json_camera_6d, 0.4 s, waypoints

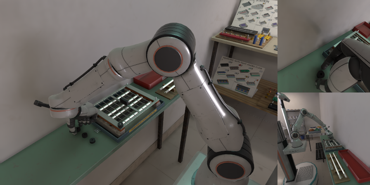R -277 157 966, -18 77 61, 28 -56 78, 17, tips 21 39 176, 22 94 178, 9 62 103, -14 57 89, -31 57 82. Base. Camera 1570, -2 -81 -58
{"arm": {"position": [-0.277, 0.157, 0.966], "rotation": [-0.942, -0.315, 0.116, 0.282, -0.557, 0.781], "gripper": 0.017, "thumb": [0.021, 0.039, 0.176], "index": [0.022, 0.094, 0.178], "middle": [0.009, 0.062, 0.103], "ring": [-0.014, 0.057, 0.089], "little": [-0.031, 0.057, 0.082]}, "base": [0.000, 0.000, 0.000]}

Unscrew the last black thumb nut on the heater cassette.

{"arm": {"position": [-0.277, 0.148, 0.961], "rotation": [-0.942, -0.315, 0.116, 0.282, -0.557, 0.781], "gripper": 0.017, "thumb": [0.021, 0.040, 0.176], "index": [0.022, 0.093, 0.178], "middle": [0.009, 0.062, 0.106], "ring": [-0.014, 0.057, 0.094], "little": [-0.030, 0.055, 0.085]}, "base": [0.000, 0.000, 0.000]}
